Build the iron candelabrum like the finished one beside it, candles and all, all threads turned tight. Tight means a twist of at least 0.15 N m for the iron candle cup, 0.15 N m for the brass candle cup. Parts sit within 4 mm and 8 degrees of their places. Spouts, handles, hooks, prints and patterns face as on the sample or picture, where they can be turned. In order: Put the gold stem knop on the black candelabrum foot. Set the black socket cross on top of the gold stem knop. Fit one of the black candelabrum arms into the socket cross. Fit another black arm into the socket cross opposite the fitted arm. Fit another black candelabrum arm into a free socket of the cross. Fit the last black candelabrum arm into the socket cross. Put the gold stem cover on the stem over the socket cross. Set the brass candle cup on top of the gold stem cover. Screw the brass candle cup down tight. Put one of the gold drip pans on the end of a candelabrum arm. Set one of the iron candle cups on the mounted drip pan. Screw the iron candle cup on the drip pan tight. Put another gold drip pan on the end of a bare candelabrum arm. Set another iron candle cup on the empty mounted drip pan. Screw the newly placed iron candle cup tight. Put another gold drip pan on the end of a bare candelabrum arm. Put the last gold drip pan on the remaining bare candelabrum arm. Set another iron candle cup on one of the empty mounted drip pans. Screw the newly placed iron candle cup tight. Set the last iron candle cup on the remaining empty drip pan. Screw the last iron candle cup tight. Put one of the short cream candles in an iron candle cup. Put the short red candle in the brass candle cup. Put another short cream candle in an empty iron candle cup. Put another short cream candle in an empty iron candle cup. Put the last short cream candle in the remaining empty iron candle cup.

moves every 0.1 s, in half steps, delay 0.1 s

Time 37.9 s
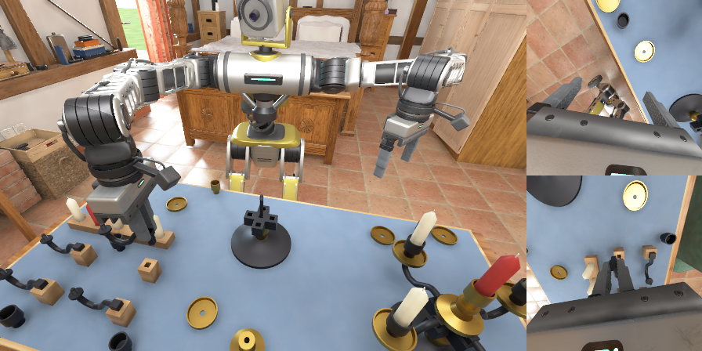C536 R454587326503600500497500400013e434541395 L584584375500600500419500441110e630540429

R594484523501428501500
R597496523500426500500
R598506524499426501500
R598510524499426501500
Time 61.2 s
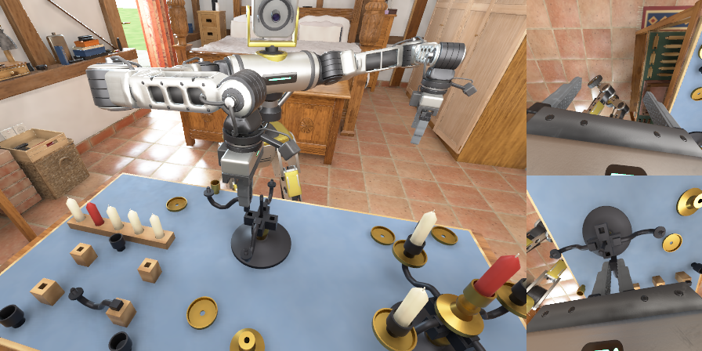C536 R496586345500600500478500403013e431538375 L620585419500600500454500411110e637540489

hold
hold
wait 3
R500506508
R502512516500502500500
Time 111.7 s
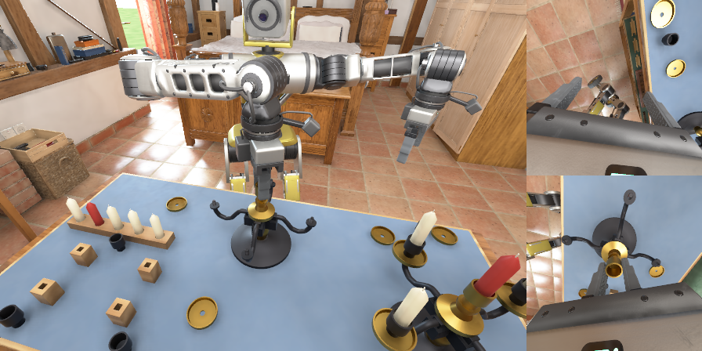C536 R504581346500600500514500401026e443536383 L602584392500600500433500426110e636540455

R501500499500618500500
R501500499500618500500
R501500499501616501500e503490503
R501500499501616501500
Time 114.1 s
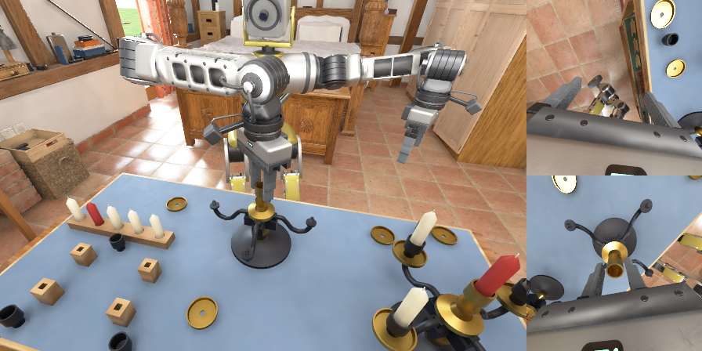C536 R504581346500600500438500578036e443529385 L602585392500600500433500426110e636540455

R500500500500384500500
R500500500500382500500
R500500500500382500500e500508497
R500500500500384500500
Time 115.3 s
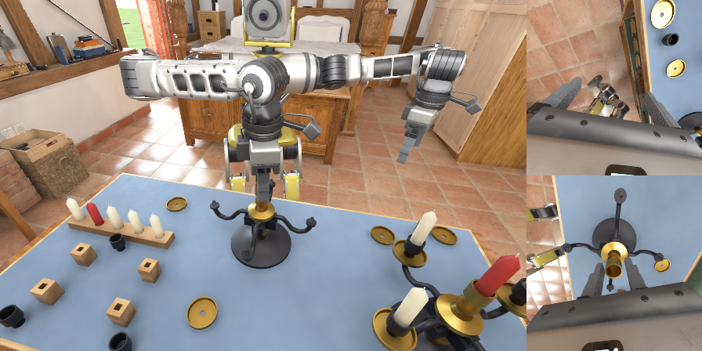C536 R504581346500600500522500402036e443536383 L602584392500600500433500426110e636540455

R500500500500384500500e501506499
R500500500500384500500
R500500500500384500500
R500500500500384500500e501504499
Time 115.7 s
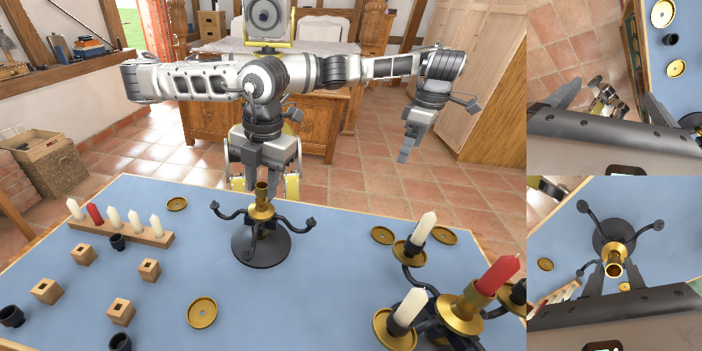C536 R504581346500600500589500455036e443537383 L602585392500600500433500426110e636540455

R500500500500384500500
R500500500500398500464
R500500500500480500500e500500500
R500500500500566500500
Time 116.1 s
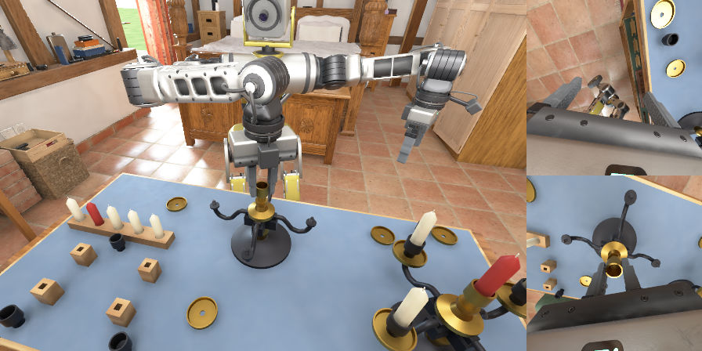C536 R504581346500600500596500528026e444539383 L602584392500600500433500426110e636540455

R500500500500604500500e499494501
R500500500500612500500
R500500500500612500500e497490503
R500500500500610500500
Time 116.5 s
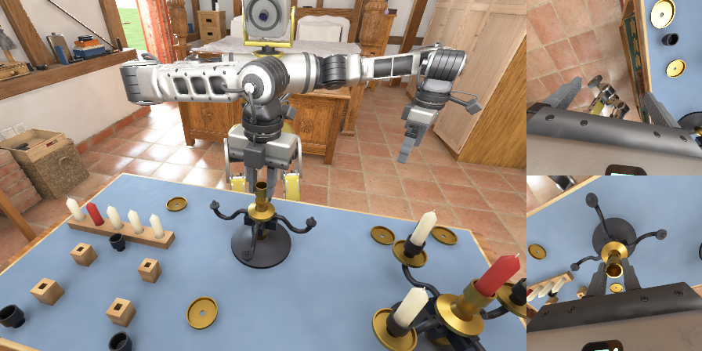C536 R504581346500600501588500453026e443538383 L602585392500600500433500426110e636540455

R500500500499610501500
R501500499499612501500e500490503
R501500499500612500500
R501500499500612500500
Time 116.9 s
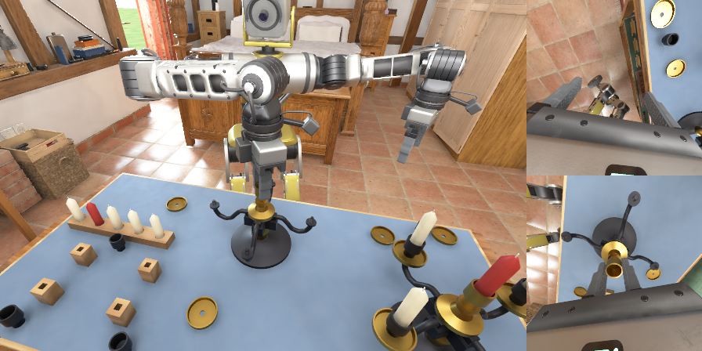C536 R504581346500600500523500403026e443536383 L602584392500600500433500426110e636540455

R501500499500612500500e500490503
R501500499500612500500
R501500499500610500500
R501498499500610500500e504488501
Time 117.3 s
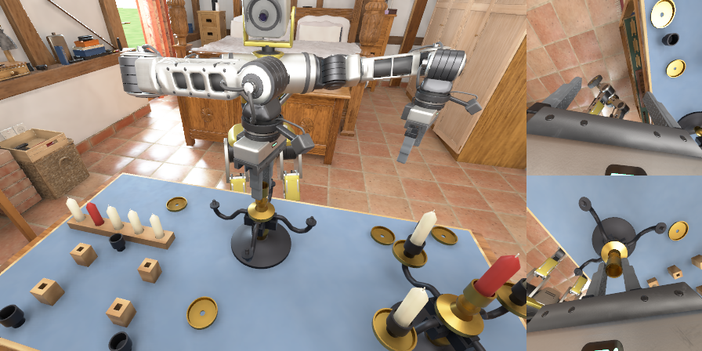C536 R504581346500600500450500413026e443534384 L602585392500600500433500426110e636540455

R501498499500612500500
R501498499500612500500
R501498499500612500500e503488503
R500498497499612501500
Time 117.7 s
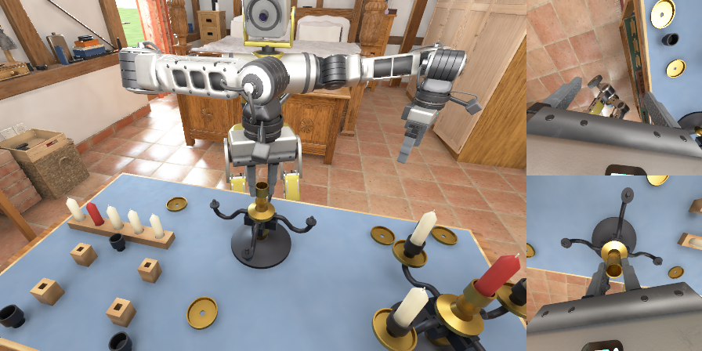C536 R504581346500600501400500490026e443533384 L602584392500600500433500426110e636540455

R500498497499612501500
R500498497499612501500e503488503
R500498497499610501500
R500498500500610500500e504482504
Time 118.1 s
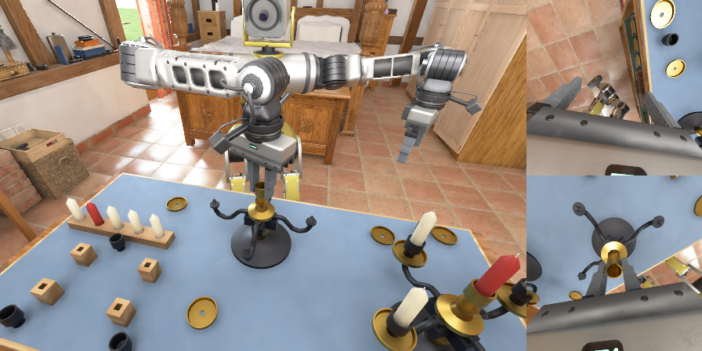C536 R504581346500600500427500569026e443530385 L602584392500600500433500426110e636540455

R501498499500612500500
R501498499499606501500
R501498499500566500500
R501498499500524500500
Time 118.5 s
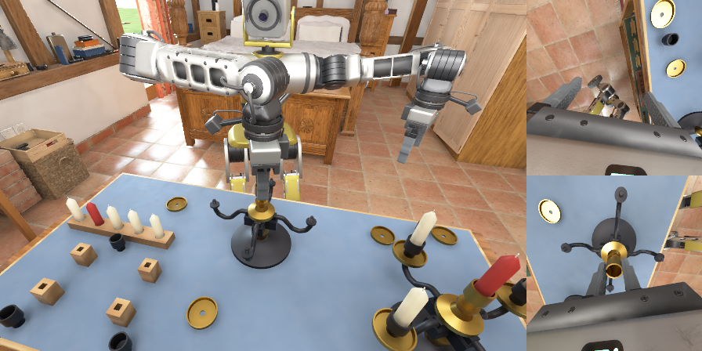C536 R504581346500600500495500600026e444527386 L602584392500600500433500426110e636540455

R499498499500508500500
hold
R499498499500504500512
hold
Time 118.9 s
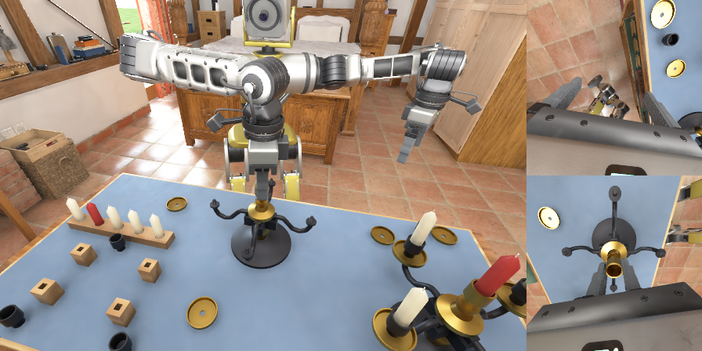C536 R504581346500600500499500600026e444527386 L602585392500600500433500426110e636540455

hold
hold
R501498501 L499502499500500500466
R499480501 L493508487
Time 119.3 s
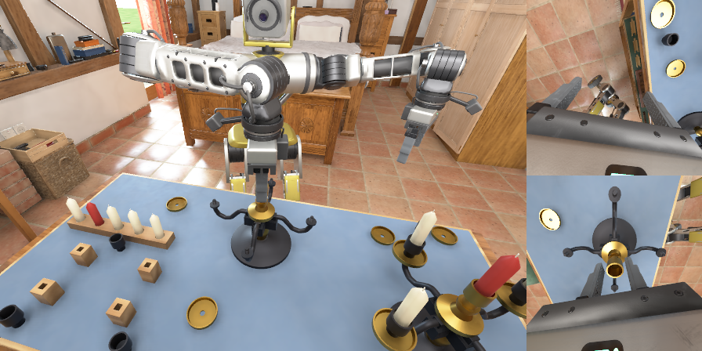C536 R504581346500600500501500600038e444527386 L602585392500600500433500426110e636540455

R492460500500498500500 L484518474
R467452500500492500500 L473530456
R439456500500486500500e459476517 L466538443500498500500
R415476500500482500500 L460542435
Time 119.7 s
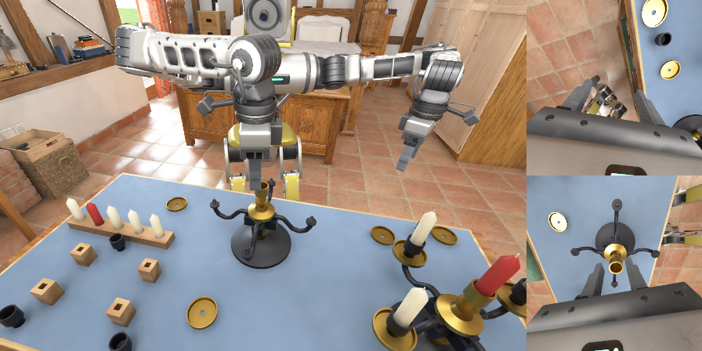C536 R501574346500600500498500600038e442525387 L599589386500600500433500426076e634538449

R400498502500478500500 L457544429
R394516507501476501500 L455548428
R396524517501474501500 L457548429499498501500
R400526530500474500500 L457546429e451506429
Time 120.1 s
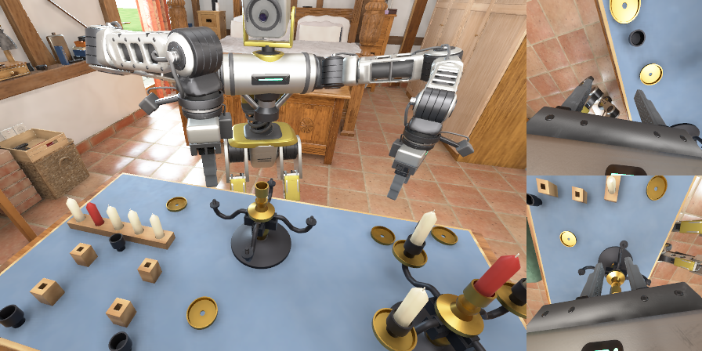C536 R477573346500600500479500598038e425525392 L589600369500600501434501425076e627537432

R404524541500476500500 L457544432e449506435
R407524549501476501500 L463538440
R411524556501476501500e424522566 L472530451
R416524561500476500500 L481520468
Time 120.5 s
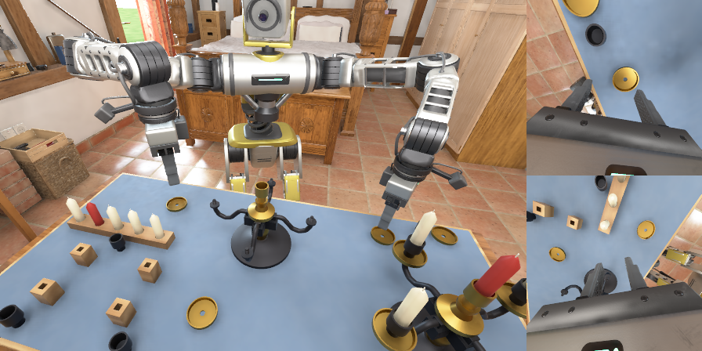C536 R455578355500600500461500592038e405531403 L581609355500600501434501425076e617540417

R418522563501476499500 L490512482
R430520560503478500500
R444516551501482501500 L500500497
R461510535501490501500
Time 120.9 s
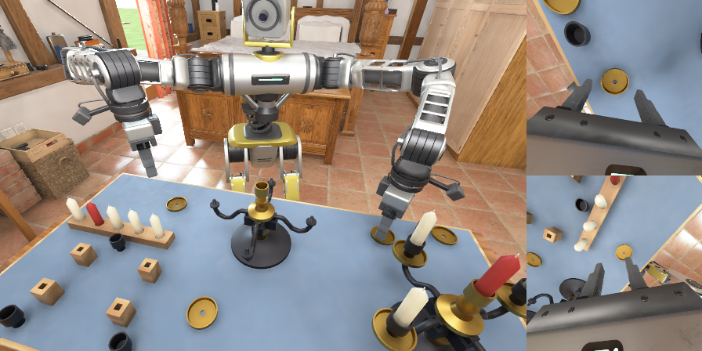C536 R438583368501600500445500584038e390538419 L579612351500600500434500425076e613541413

R478506520500494500500
R490504510 L500500500
L500500500500498500500
hold
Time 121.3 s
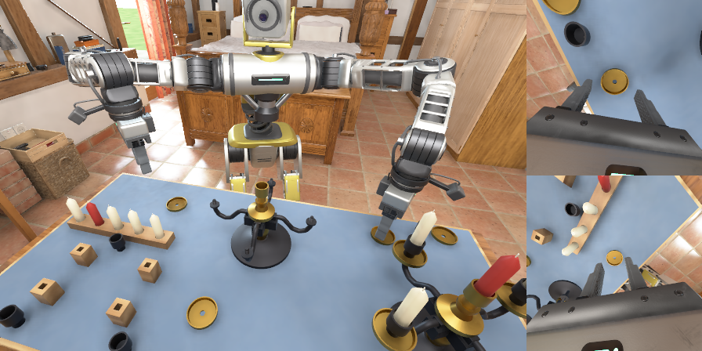C536 R434585373501600500442501581038e386542426 L579612351500600500434500425076e613541413

hold
L500518500
L499536499
L499538499
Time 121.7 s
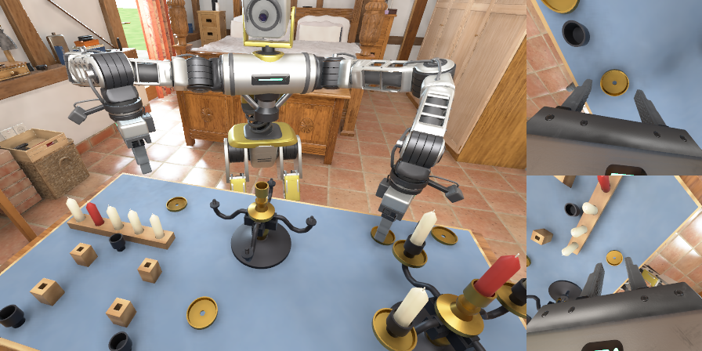C536 R434585372500600500442500581038e386542425 L579614351500600500435500424076e613542413

L499526501
L499514501
hold
hold
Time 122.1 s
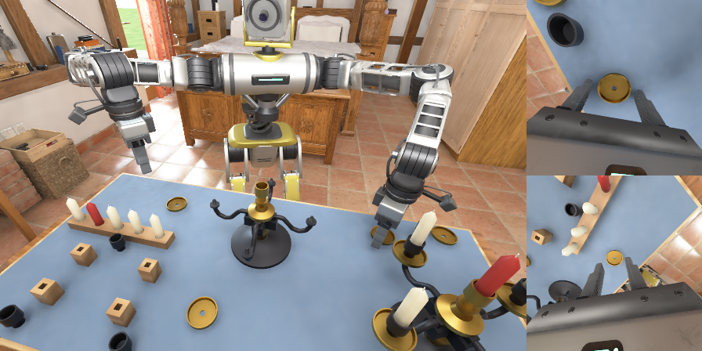C536 R434585372500600500442500581038e386542425 L578619351500600500435500424076e612545412

L500500500499500499460
L500500500499500499460
L501500499500500500460
L501498499500500500490
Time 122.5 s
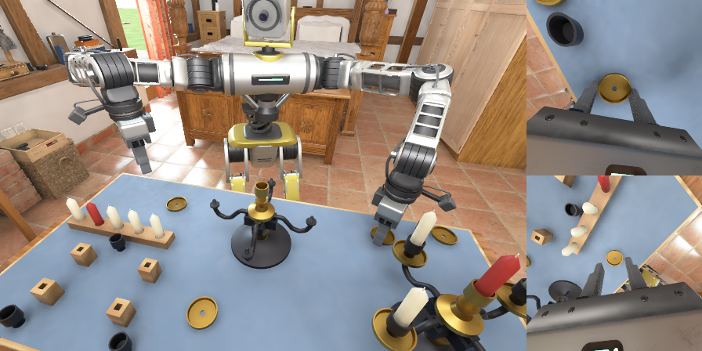C536 R434585372500600500442500581038e386542425 L578619351500600500435500424055e612545412

L500500500500500500490
L500500500500500500490
hold
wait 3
L494482500
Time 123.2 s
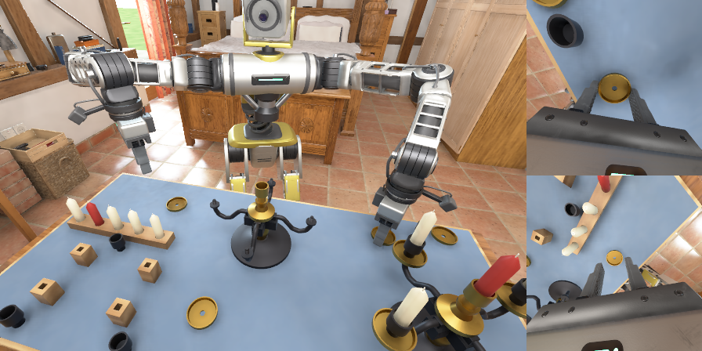C536 R434585372500600500442500581038e386542425 L578619351500600500435500424054e612545412

L486462498
L464448491
L442442486
L426438482
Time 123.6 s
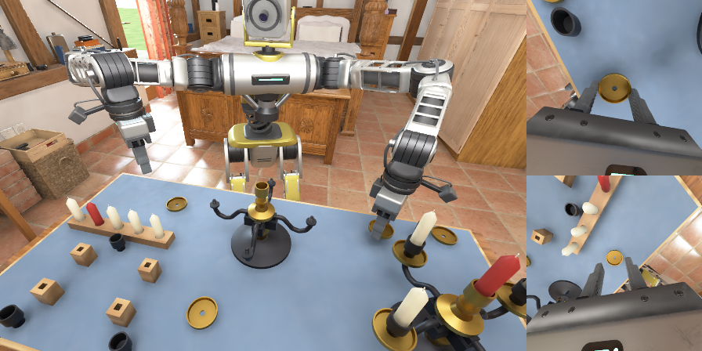C536 R434585372500600500442500581038e386542425 L573611349500600500435500424054e610542411

L420440483
L419440481
L419440481
L419440481e429470477
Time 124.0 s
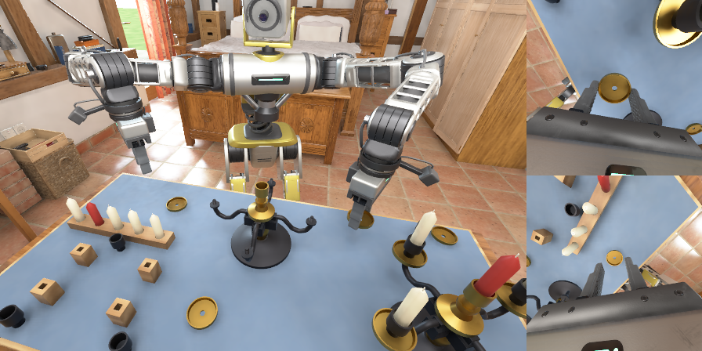C536 R434585372500600500442500581038e386542425 L555597345500600500435500424054e599537404

L422444481
L430450484
L443460488
L462470491
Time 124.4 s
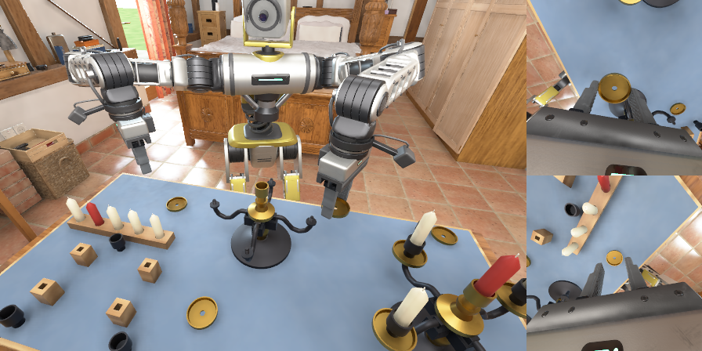C536 R434585372500600500442500581038e386542425 L539585341500600500435500424054e583531399

L479482494
L491494497
hold
L500500500
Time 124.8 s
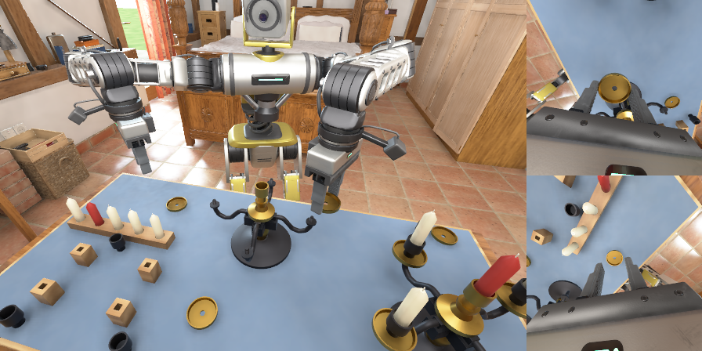C536 R434585372500600500442500581038e386542425 L535582339500600500435500424054e577530398

hold
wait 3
L487514502
L475526504
L475526504
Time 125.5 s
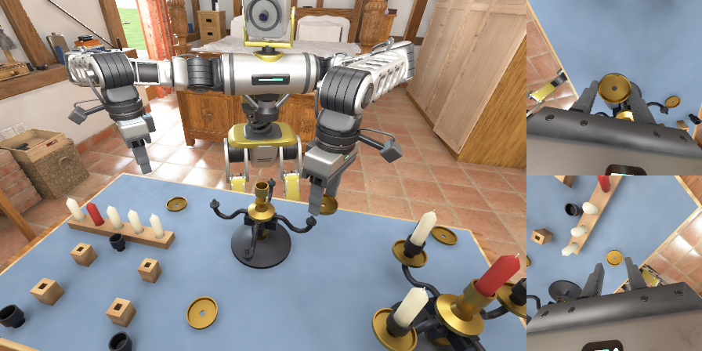C536 R434585372500600500442500581038e386542425 L533584340500600500435500424054e576531398

L482520502
L490516502
L497516500
L500516500
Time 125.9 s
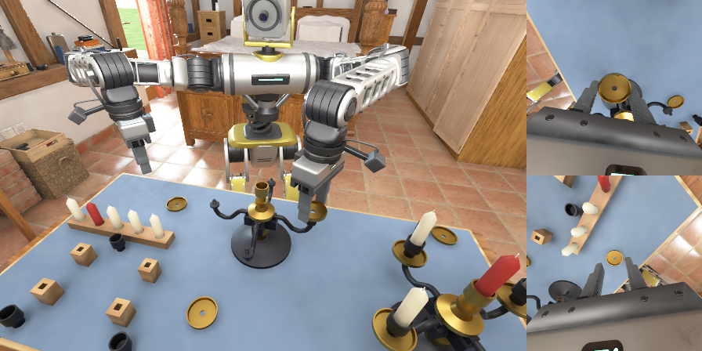C536 R434585372500600500442500581038e386542425 L529588340500600500435500424054e574533397

L501514501
L500516500
L500518500
L500516500
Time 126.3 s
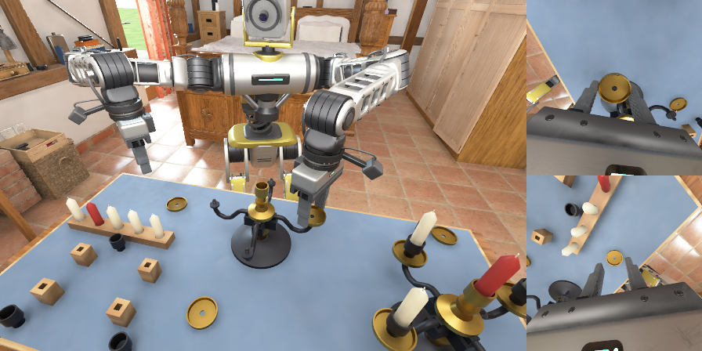C536 R434585372500600500442500581038e386542425 L529592340500600500435500424054e574535396

L500510500
L500506500
hold
hold
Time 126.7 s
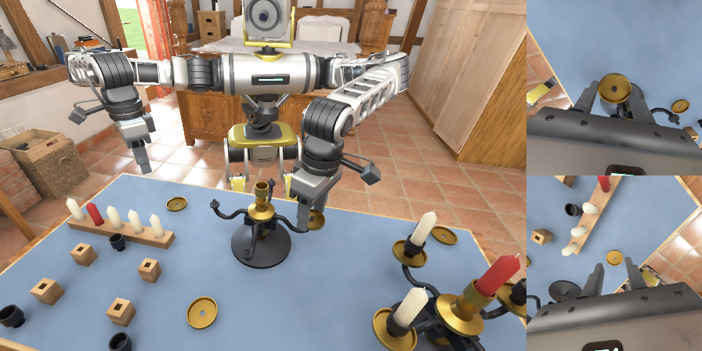C536 R434585372500600500442500581038e386542425 L529594340500600500435500424054e575536396

L500500500500502500512
hold
hold
hold
L500496500
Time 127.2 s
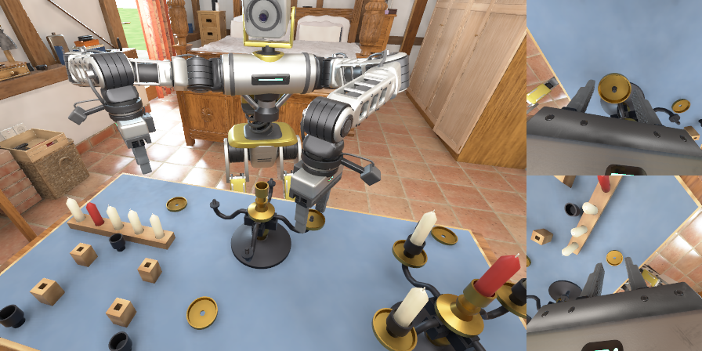C536 R434585372500600500442500581038e386542425 L529594340500600500434500425066e575536396

L503480500500498500500
L511466502500494500500
L538468506500482500500
L565480509500472500500
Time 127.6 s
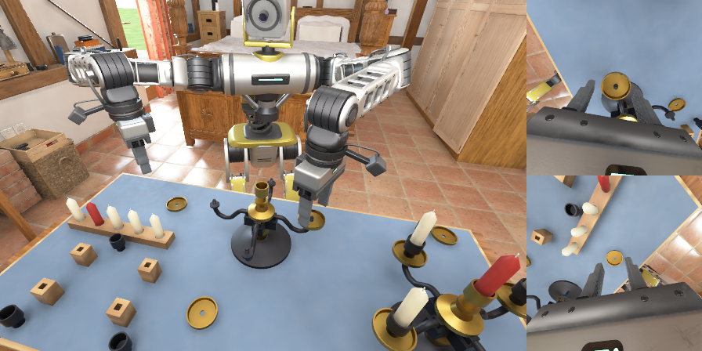C536 R434585372500600500442500581038e386542425 L531589341500600500437500422066e575534397

L587498510500462500500
L597516514500456500500e577490526
L601522515500454500500
L601522515501454501483
